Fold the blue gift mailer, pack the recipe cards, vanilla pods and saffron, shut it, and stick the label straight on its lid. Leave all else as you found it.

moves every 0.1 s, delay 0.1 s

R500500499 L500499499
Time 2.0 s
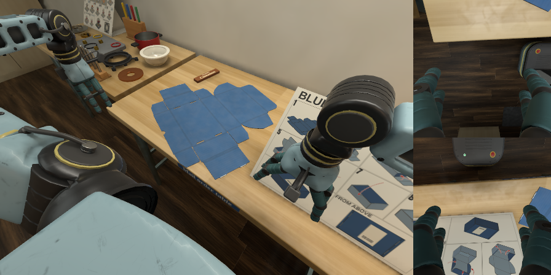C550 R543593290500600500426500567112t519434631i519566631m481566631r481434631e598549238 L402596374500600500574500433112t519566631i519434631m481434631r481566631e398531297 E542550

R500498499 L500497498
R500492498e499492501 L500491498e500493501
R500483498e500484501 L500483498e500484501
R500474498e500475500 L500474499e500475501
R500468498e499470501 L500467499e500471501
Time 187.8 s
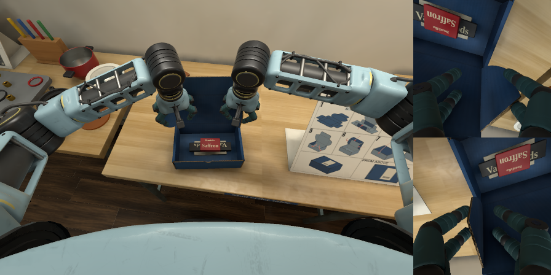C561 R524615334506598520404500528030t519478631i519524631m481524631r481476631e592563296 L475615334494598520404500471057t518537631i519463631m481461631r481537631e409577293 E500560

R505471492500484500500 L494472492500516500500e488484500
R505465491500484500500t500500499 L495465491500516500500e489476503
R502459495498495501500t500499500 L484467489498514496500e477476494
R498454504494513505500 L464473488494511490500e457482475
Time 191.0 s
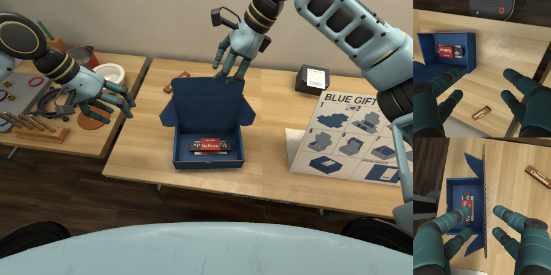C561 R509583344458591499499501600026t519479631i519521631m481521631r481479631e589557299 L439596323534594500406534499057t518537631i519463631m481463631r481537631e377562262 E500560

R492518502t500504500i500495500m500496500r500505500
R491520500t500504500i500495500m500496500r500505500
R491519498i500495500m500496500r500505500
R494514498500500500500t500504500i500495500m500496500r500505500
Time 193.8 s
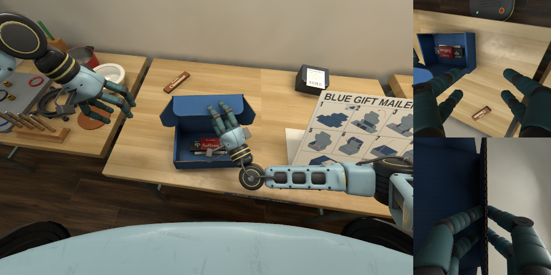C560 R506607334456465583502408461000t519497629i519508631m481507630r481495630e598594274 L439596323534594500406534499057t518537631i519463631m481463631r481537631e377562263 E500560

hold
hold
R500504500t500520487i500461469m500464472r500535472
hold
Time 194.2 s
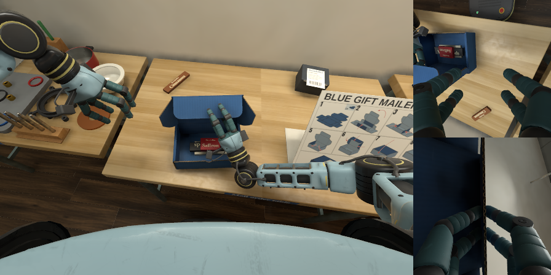C560 R506609334455453576502414449000t519496629i519508631m481507630r481495630e594596275 L439596323534594500406534499057t518537631i519463631m481463631r481537631e377562263 E500560

hold
Rt500511495i500478488m500480489r500520489 L516497504494503499500
R500502500497501499500t500501500i500501500m500501500r500501500 L532495509487505497500
R502499496488501499500t500498500i500502500m500502500r500498500 L546493513482507496500
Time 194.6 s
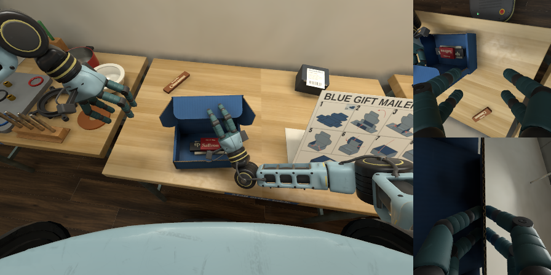C560 R506609334455453576502414449000t519495629i519508631m481507630r481494631e594596276 L441596324535594497406535500057t518537631i519463631m481463631r481537631e377562264 E500560

R506493490476501499500t500496500i500504500m500504500r500496500 L551493514480508496500
R512485478464501499500t500488501i500509499m500509500r500488500 L553492512480509496500
R517479472457500497500t500476501i500522498m500523499r500476500e545468478 L551492510482509497500e547501549
R520475489456494490500t500473501i500529497m500532498r500473500e547449486 L538493506487506498500e535496534
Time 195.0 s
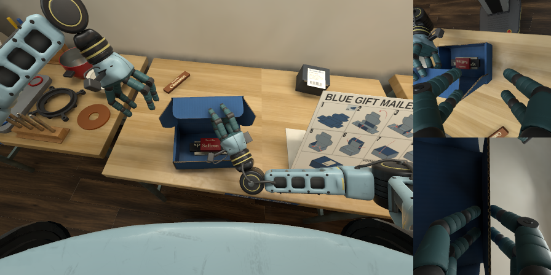C561 R509606328456481588500402479022t519483631i519521632m481519631r481484631e604591269 L459593328538588471408540500057t518537631i519463631m481463631r481537631e394568285 E500560

R520473513460487484500i500527496m500522499e545431496
R525474524466481482500i500513498m500509500 L508498501
R531476521472480482500t500496500i500500501m500499501
R537478511476480484500i500494502
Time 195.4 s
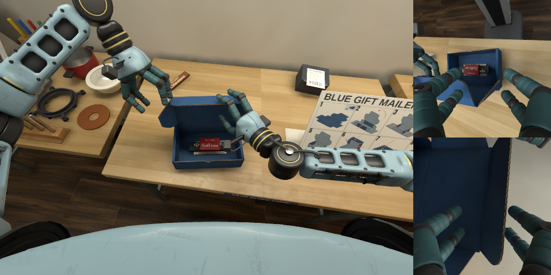C561 R516601333444526579481404519063t519464631i519543629m481539631r481464631e617569266 L464592329538586464408540500057t518537631i519463631m481463631r481537631e399567290 E500560

R535480498480480485500
R529482487483480487500
R523484480485481488500i500498500
R518487476484478487500
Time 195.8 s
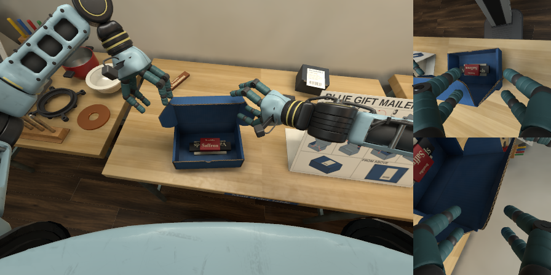C561 R526597330436550558461414532059t519463631i519538631m481537631r481463631e623553257 L464592329538586465408540500057t518537631i519463631m481463631r481537631e398567290 E500560

R513490473483472485500e501482495 Le501500501
R511491478481466483500
R510492492480461481500
R510492507479459480500
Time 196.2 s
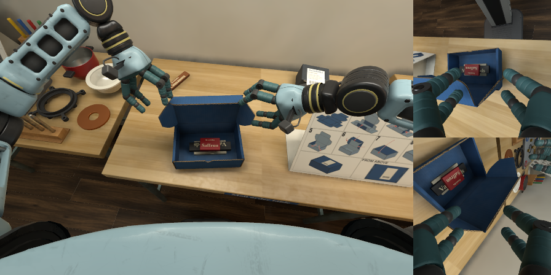C561 R530595324433568531440427532058t519463631i519537631m481537631r481463631e624549255 L464592329538586465408540500057t518537631i519463631m481463631r481537631e399567290 E500560

R510493517479458480500
R509493522479458480500
R509494523480458480500
R507495519483464482500e442484562
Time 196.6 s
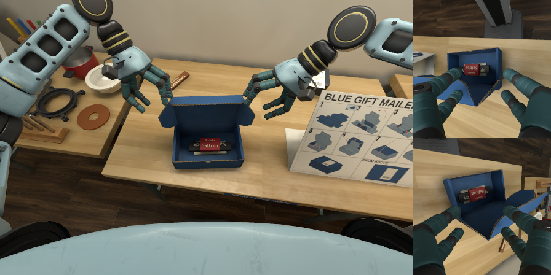C561 R534593327446583486416448513058t519463631i519537631m481537631r481463631e615542274 L464592329538586465408540500057t518537631i519463631m481463631r481537631e398567290 E500560

R504496512489476488500e457489541
R502497505494488493500e475495522
Re489498509
hold
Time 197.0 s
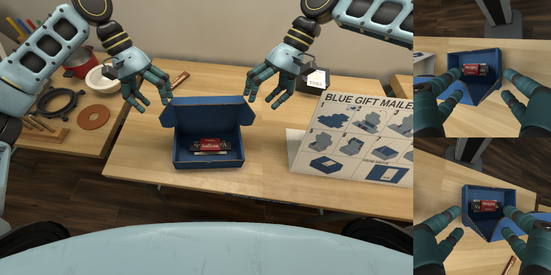C561 R536592331463585463409459496058t519463631i519537631m481537631r481463631e602539288 L464592328538586465408540500057t518537631i519463631m481463631r481537631e399567289 E500560

hold
hold
hold
R499500500 L499500499
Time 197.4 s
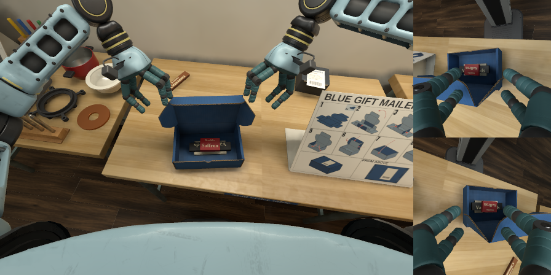C561 R536592331464585462409460495058t519463631i519537631m481537631r481463631e601538289 L464592329538586465408540500057t518537631i519463631m481463631r481537631e398567290 E500560

R499500500 L498501499
hold
R499500499
hold
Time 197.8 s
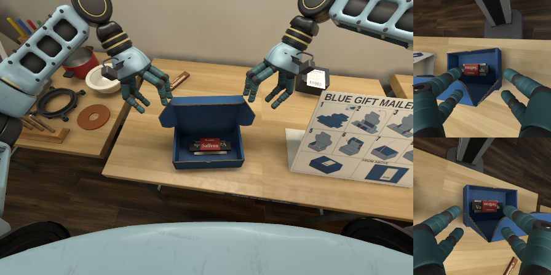C561 R536592331464586462409460495058t519463631i519537631m481537631r481463631e600538290 L464593329538586465408540500057t518537631i519463631m481463631r481537631e398567290 E500560

hold
L500499499
R500501499 L501501499500500499500
R497511501500499503500 L503511501499500497500
R494523502499499506500 L506523502499500493500
R493529502500499511500 L506529501500501489500
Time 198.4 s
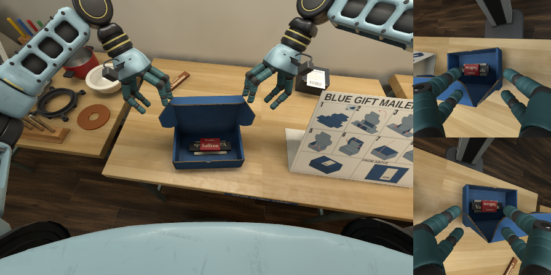C561 R535594332463585462409459495058t519463631i519537631m481537631r481463631e600539290 L464594329539585464409542500057t518537631i519463631m481463631r481537631e398567290 E500560

R494530499501499513500 L507529500502501487500
R486523495503499510500 L515523496504500491500
R475517491505500504500 L526517493506500497500
R468511488506499499500e491499507 L532512490506501501500
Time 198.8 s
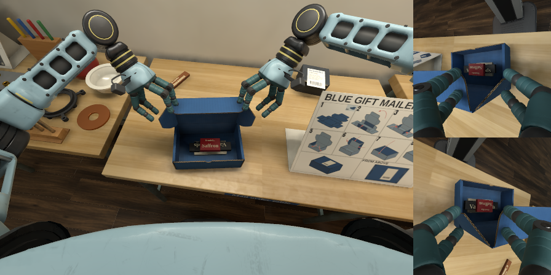C561 R532603331454580462415448493058t519463631i519537631m481537631r481463631e601545290 L468603329549580465415552501057t518537631i519463631m481462631r481537631e398573287 E500560

R469509485506498498500e491497507 L532509487506503502500m500501500
R478511478509495498500e499494500 L523511480508505503500
R489515470513493498500 L514516471512507503500
R497522463516491497500 L507522464516509504500r500497500
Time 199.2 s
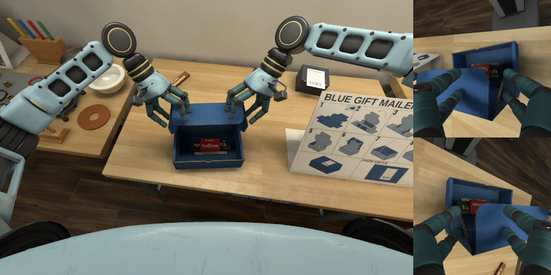C561 R523607326457585469414451485058t519463631i519537631m481538631r481461631e600544291 L477607324545585471413549510057t518537631i519463631m481463631r481539631e399576287 E500560

R500528460518490496500m500499500 L503528460518510505500
R501534461519489495500r500503501 L501534461518511506500
R501539464519489493500 L501538464518511508500r500496500e485505482
R501543469520490492500r500504501 L501542468519510509500
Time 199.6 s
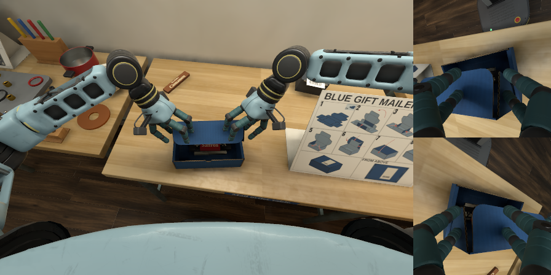C560 R523615316464591481414459468058t519463631i519537631m481538631r481461631e605544288 L478615314538591483413541526057t518537631i519463631m481463631r481539631e395577283 E500560

R501543473519492492500m500498500r500504500 L500542473519508509500r500495501
R507526482512492497500 L493525482512508504500r500494501
R515503492503492502500m500497500r500505500e512500487 L485503491503508498500
R522485501495492506500e518498480 L478485500495509493500r500494500
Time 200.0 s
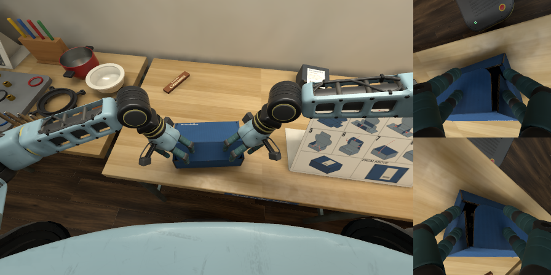C561 R525627308470595495416471453058t519463631i519537631m481539631r481463631e608546285 L476627306530595496414529541057t518537631i519463631m481463631r481537632e390579276 E500560

R525475505491492508500m500496500r500501500 L473477503492508491500r500498499
R524462503492497509500r500499499 L461475501494505491500r500501499
R521450499495505508500r500498499 L448477496499499492500r500503499
R511450495497519504500m500499500r500498500 L442480498501488495500r500503500
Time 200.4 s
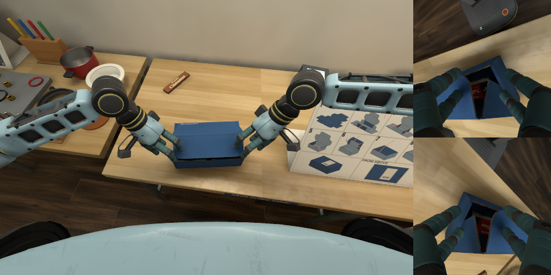C561 R532617309462592486421461452058t519463631i519537631m481536631r481464631e614545275 L465620306539592488420540545057t518537631i519463631m481463631r481535631e381572267 E500560

R500460493497531498500m500501500 L446485503500476498500
R490474493495540493500e499484497 L461491516497465502500
R484485497494544490500 L476496527495458506500
R481491498494545489500m500501500 L487500534493454508500
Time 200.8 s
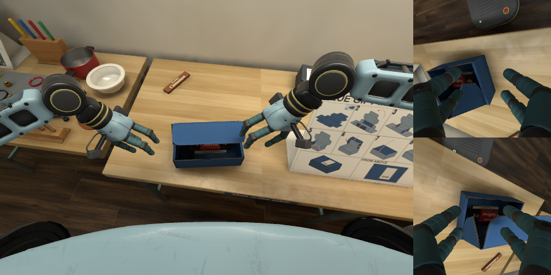C560 R532606308462593496409462480058t519463631i519537631m481536631r481463631e617543272 L452616310541591498411541523057t518537631i519463631m481463631r481537631e375564258 E500560

R480493498494546489500 L492501536493452509500
R479494497495546489500 L494502536493451509500
R478494496495546489500e465472531 L495502535493451509500e514511528
R477495497494546489500e459472533 L496502536493451509500
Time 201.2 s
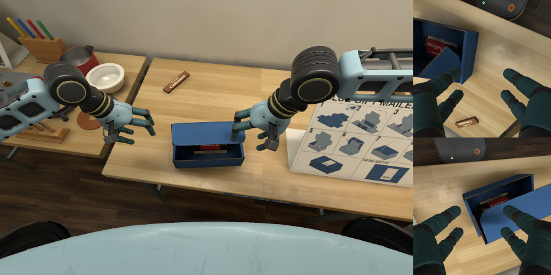C561 R525604308477597506409477535058t519463631i519537631m481537631r481463631e608533281 L448616322529595510411530465057t518537631i519463631m481463631r481537631e378567263 E500560

R477496500494546489500e454473532 L497503537493451510500
R475498504493546490500e450478531 L501505541493451510500
R472500508492546490500e447484530 L506507544493452509500
R467503514490546492500e442493530 L518511549493455508500
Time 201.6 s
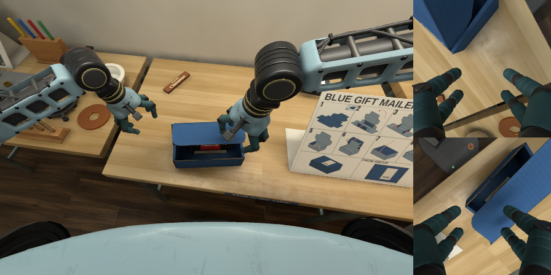C561 R519603308491599506432489572058t519463631i519537631m481537631r481463631e597527288 L447618333515598512435519426057t518537631i519463631m481463631r481537631e383570272 E500560

R462506520488545493500e442501529 L529516554493459506500
R457508526487545494500e441509527 L538520556493463505500
R457510528487543495500e443514523 L544522556493467504500
R467508522491533497500 L549524552494471503500
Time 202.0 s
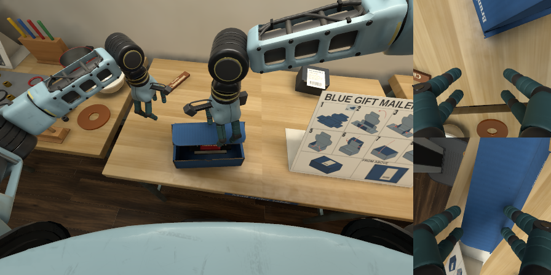C561 R505606316501600493481508598058t519463631i519537631m481537631r481463631e574526300 L457624353503600505478506403057t518537631i519463631m481463631r481537631e406575291 E500560

L553525545495474503500
L558527527497481502500
L563529506499488502500
L566530490
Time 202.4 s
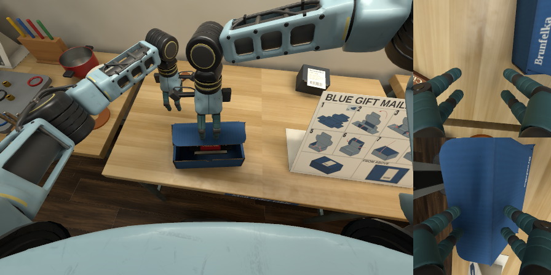C561 R500607319501599488497512599058t519463631i519537631m481537631r481463631e568528301 L471632363500600499500499400057t518537631i519463631m481463631r481537631e426575299 E500560

L565530482
L548523484
L529513489
hold
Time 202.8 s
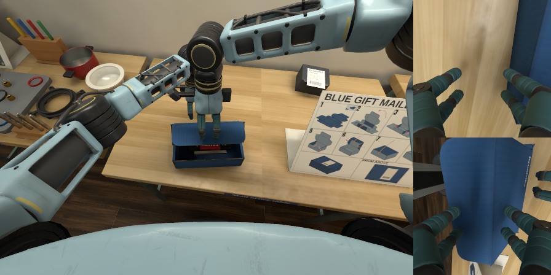C561 R500607319501599488497512599058t519463631i519537631m481537631r481463631e568528301 L490641359499600500503500400057t518537631i519463631m481463631r481537631e443578300 E500560

hold
hold
hold
hold
hold
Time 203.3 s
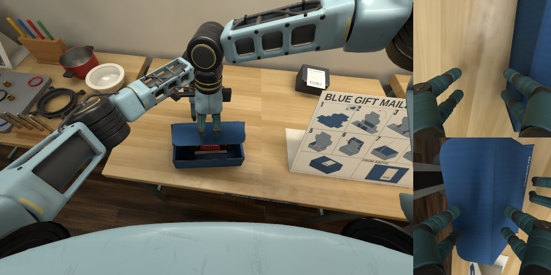C561 R500607319501599488497512599058t519463631i519537631m481537631r481463631e568528301 L492641359500600500503500400057t518537631i519463631m481463631r481537631e443578300 E500560

hold
L500499498
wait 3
R500504498496499500500 L499501496
R499508498493499500500 L498504494500499500500
R499508498493499500500 L498506492
R499506499497500500500 L497507492
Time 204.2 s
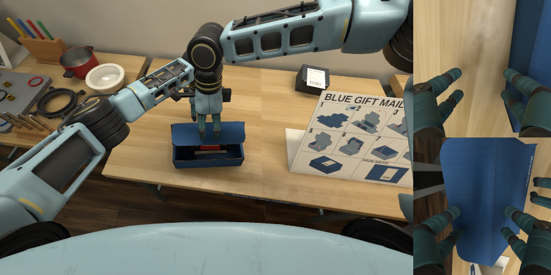C561 R500608319501599485496515599058t519463631i519537631m481537631r481463631e568530302 L491642359500600501503501400057t518537631i519463631m481463631r481537631e442579300 E500560

R500507497505500500500 L498505493
R500511495512500500500
R500514493517500500500
R500516492519500501500
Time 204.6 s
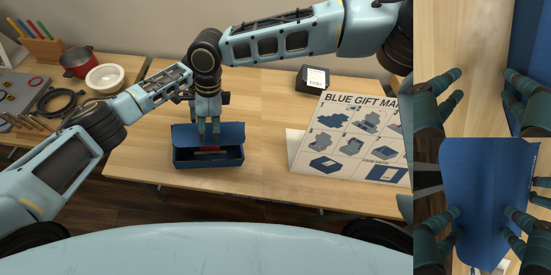C561 R500611318501599489496511599058t519463631i519537631m481537631r481462631e568529302 L491644357500600500504500400057t518536631i519463631m481463631r481537631e441580299 E500560

R500516492520500501500
R500516493520500502500e492484495
R500516495515499501500r500501499 Lt501502501
R500517499510499501500
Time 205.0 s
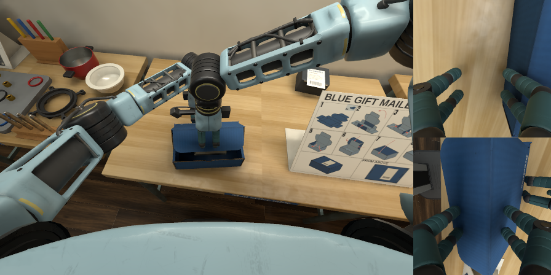C561 R500616317500600508497492600059t519463631i519537631m481537631r481462631e567526301 L491644357500600500504500400057t518536631i519463631m481463631r481537631e441580299 E500560

R499518501506499500500
R499519503504500500500t500501501
R500521503504500500500 Lt500502500
R500522502506500500500 Lr500501500
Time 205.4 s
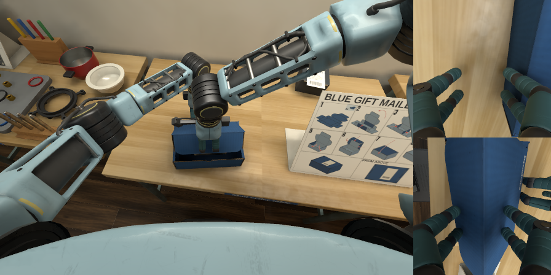C561 R500622317500599517496483598059t519462631i519537631m481537631r481462630e564526301 L491644357500600500504500400057t519537632i519463631m481463631r481537631e441580299 E500560

R500522499510500501500r500502500
R500521494514500501500t500502500r500502501 Lt499502499
R500520491518500501500
R500518489517500501500e476504501
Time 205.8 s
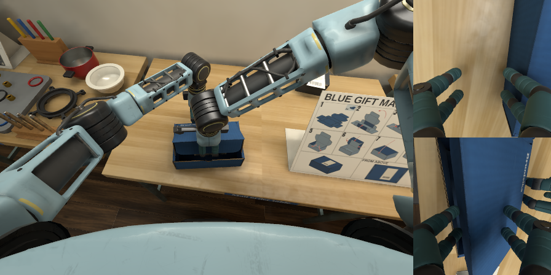C561 R500628318500597525496475597059t519462632i519537631m481537631r481462630e560528302 L491644357500600500504500400057t519537631i519463631m481463631r481537631e441580299 E500560

R501514487505500500500e486503501
R501510486489500500500t500503499r500503500e501504501 Lr500502500
R501507488476500499500t500502499i500498500m500498500e514509503
R501506491469501499500t500505499i500489499m500489499r500508499 Lt500502500r500501500
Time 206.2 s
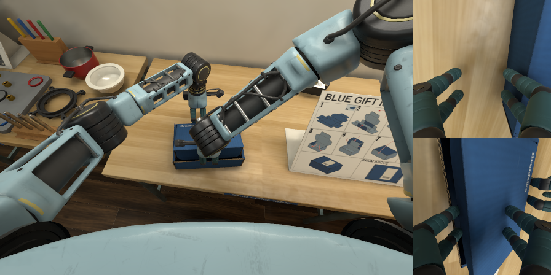C561 R500633314499594534496466594062t519462631i519540631m481540631r481462631e555529302 L491644357500600500504500400057t518537631i519463631m481463631r481537631e441581299 E500560

R500507494469500499500i500486499m500486499r500509499 Lr500499500
R500508496473500500500t500505500i500486499m500486499r500509499 Lt500499500
R499509497481500500500t500507500i500487499m500487499r500510499
R499508498t500507499i500489499r500510498
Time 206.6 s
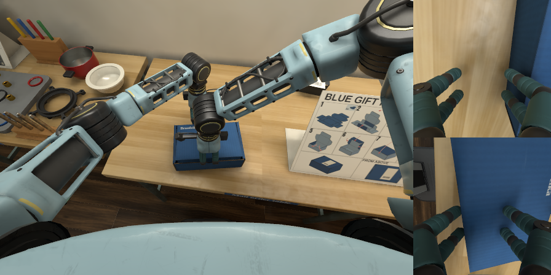C561 R500635311501600501496499600050t519466631i519532630m481531630r481468631e561536304 L491644357500600500504500400059t518538631i519463631m481463631r481537631e441581299 E500560

Rt500495500i500507501m500508501r500493500
R500503498i500511501r500490501
Rt500493501i500513502m500511501
Ri500511501m500508501
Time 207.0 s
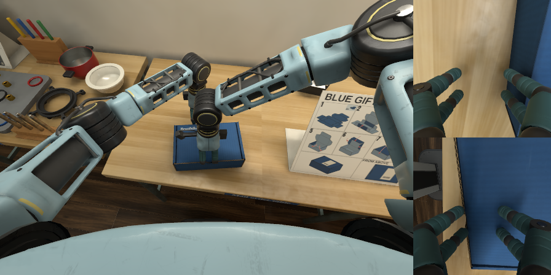C561 R500637311501600495496505600050t519465631i519531630m481531631r481468630e562538305 L491644357500600500504500400058t518538631i519463631m481463631r481537631e441581299 E500560

Ri500509501m500506500
Rm500505500
Ri500508500
hold
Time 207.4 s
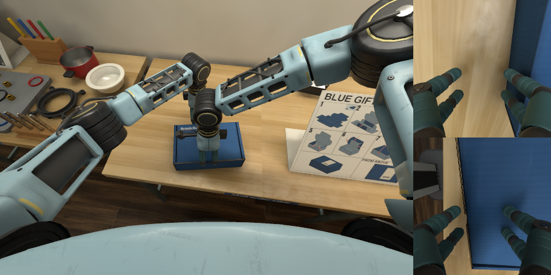C561 R500637311501600495496505600057t519463631i519536631m481538631r481464631e562538305 L491644357500600500504500400058t518537631i519463631m481463631r481537631e441581299 E500560

Ri500508500
R502498499501500500500t500506500i500497501m500495500r500506500 L498496499t500494500i500506500m500506500r500494500
R508484491507500500500t500512500i500489500m500488500r500511500 L485482501500499500500t500488500i500512500m500512500r500488500
R516470486513502500500i500488500e511461489 L471465501500500500500t500488500i500512500m500512500r500488500e467489502
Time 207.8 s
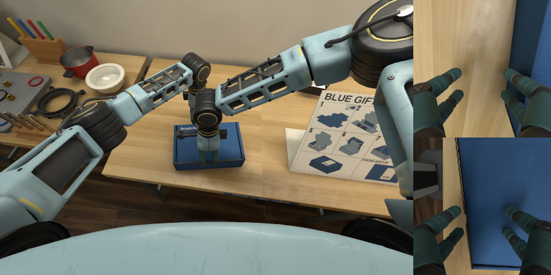C561 R500637311500600495496505600059t519464631i519539631m481539631r481464631e562538305 L491643357500600500504500400056t518536631i519464631m481464631r481536631e441581299 E500560

R528466495515507499500t500505500i500490500m500494500r500505500e520457485 L457454496502504499500t500488500i500512500m500512500r500488500e449488499
R540473512512513499500t500502500m500495500r500503500e530469486 L451452489505511498500t500489500i500512500m500512500r500488500e438489494
R547483529509518499500t500504499i500496499m500496499r500505499e544493489 L450463478510523496500t500489500i500512500m500512500r500488500
R551489539507521498500t500507498i500492498m500490498r500510498e552511491 L451476470514533495500t500494500i500506500m500506500r500493500
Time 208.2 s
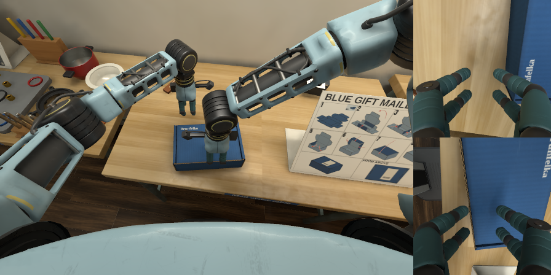C561 R507628310501600509502491600037t519474631i519527631m481529631r481473631e567527301 L480632356501600503501503400027t518521631i519478631m481478631r481522631e427578299 E500560

R553492543506522498500t500501500i500499500m500498500r500501500e552522491 L454487463516541494500t500493498i500512496m500512496r500488496
R554493543505522498500t500498501e547522489 L456492459517544494500t500496500i500505500m500505500r500495500
R554493543505522498500t500496501i500503501m500503501e543521487 L464495461516546492500t500493498i500512496m500512496r500488496
R554493543506522497500e536519487 L473497465514546490500t500485493i500523488m500523488r500477488
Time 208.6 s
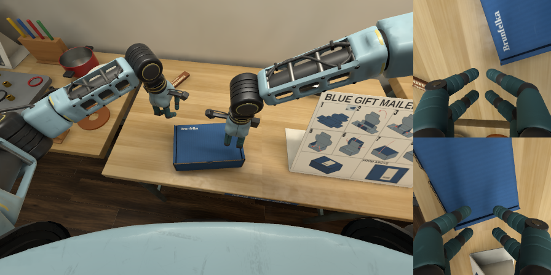C561 R526625325505599515527484595032t519476631i519524631m481524631r481477631e587532296 L464625345513597520458523412006t518512630i519490630m481490630r481511630e396577283 E500560

R554493544506522497500 L484500473512547488500t500498500i500503499m500503499r500497499
R552494542506521497500r500499500 L493503479509547487500t500493497i500511495m500512494r500488494
R539496531504515498500 L501505485507547486500t500504502i500495503m500496502r500504502
L506506488506547485500t500502501i500498502m500499501r500501501
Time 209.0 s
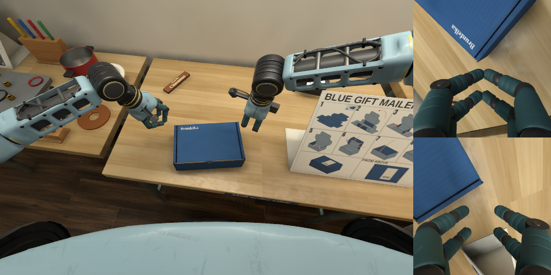C561 R542623339511598519548478585035t519474631i519525631m481525631r481475631e596536293 L459625337535591520425540447000t518508629i519496628m481494629r481506628e385575272 E500560

L509506490505547484500t500504502i500493503m500494502r500506502
L511506491505547484500
L512507491505547484500t500501501r500503501
L513506492505545485500
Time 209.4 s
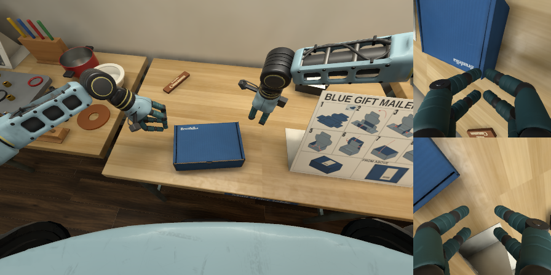C561 R546622342513597520551476582035t519474631i519525631m481525631r481475631e596536292 L462627334555583500417555491005t518512631i519490631m481489630r481511630e387578272 E500560

L510504494503533489500m500500501
L506502496502519493500
hold
hold
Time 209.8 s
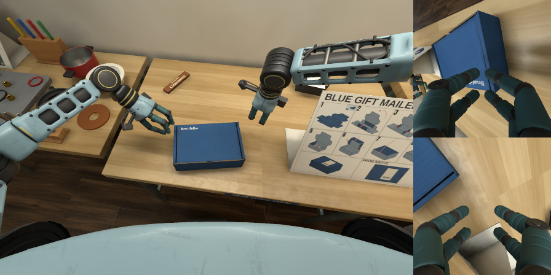C561 R546623342513597520551476582035t519474631i519525631m481525631r481475631e596536292 L465628332562577482426564520006t518511631i519489631m481488631r481511631e391581276 E500560

hold
hold
R501498499 L501498499
R501492499e499492501 L501492499e501491502
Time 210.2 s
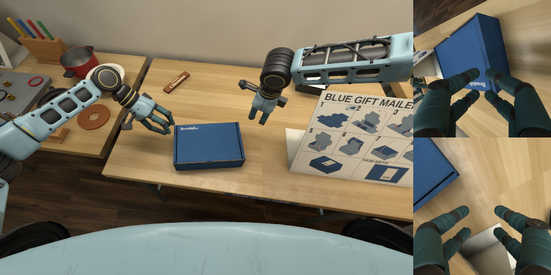C561 R546622342513597520551476582035t519474631i519525631m481525631r481475631e596536292 L465628332562576482427565522006t518511631i519489631m481489631r481511631e391581276 E500560

R501484499e499483501 L501484499e501482502
R500474499e498474501 L500474499e501473502
R500467499e499470500 L500467499e500469502
R500464499e500469499 L500464499e500469502
